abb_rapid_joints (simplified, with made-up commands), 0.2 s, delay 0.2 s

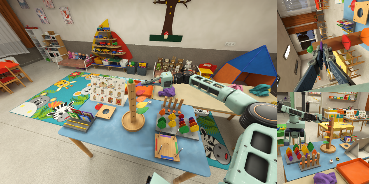R joints 20 73 79 78 9 64 -6, 456 421 430, -49 85 -20, 16 -14 -98, 3. Torso joints 387. Base. Camera -7 179 793, 65 40 -64, 52 -85 0
MoveAbsJ [19.7,73.4,78.7,77.8,9.3,63.8,-6.5], v10, fine, tool0;
g_MoveTo 2.7;
Set_torso [387.2];
Set_base [0.0,0.0,0.0];

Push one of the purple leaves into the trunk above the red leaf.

MoveAbsJ [19.4,73.4,78.7,79.7,9.5,61.7,-6.7], v40, fine, tool0;
g_MoveTo 0.0;
